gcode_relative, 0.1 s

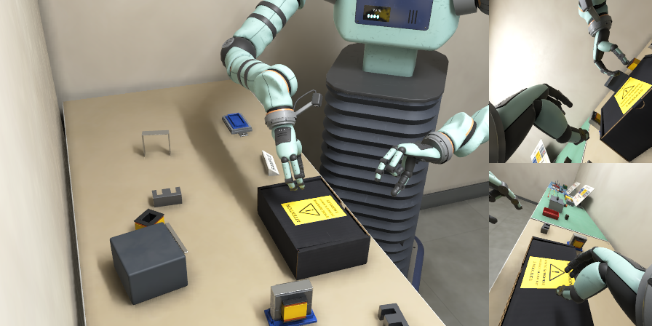R 603 -91 921, -5 34 -94, 99 15 0, 27, tips 13 19 104, 18 59 106, 3 60 106. L 606 84 951, 65 -34 -68, -48 51 -71, 32, tips 13 -8 105, 13 -70 105, 6 -37 62. Base. Camera 1539 141 1542, -80 -30 -52, -35 94 -1

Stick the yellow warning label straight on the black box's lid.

T1 G91 G1 X-18.9 Y-2.8 Z8.2 A0.0 B0.0 C0.0 S35.9
T1 M100 (thumb) 0.3 -0.9 0.2
